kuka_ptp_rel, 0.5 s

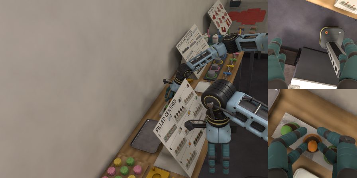R joints 71 46 -90 75 -111 45 -66, 645 -264 922, 49 12 -86, 22 -97 0, 18, tips 19 -17 131, 19 16 131, -19 17 131, -19 -17 131. L joints 152 76 -128 106 110 -108 119, 394 380 1225, 0 0 -100, 0 -100 0, 112, tips 19 66 131, 19 -66 131, -19 -66 131, -19 66 131. Torso joints 785. Base. Camera 427 865 1823, 30 -77 -56, -95 -23 -19

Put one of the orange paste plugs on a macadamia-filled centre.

R: GRIP(32.4)
R: SET_thumb({thumb_x 0.0, thumb_y -6.8, thumb_z 0.0})
R: SET_index({index_x 0.0, index_y 7.7, index_z -0.1})
R: SET_middle({middle_x 0.0, middle_y 9.5, middle_z -0.2})
R: SET_ring({ring_x 0.0, ring_y -11.5, ring_z 0.5})
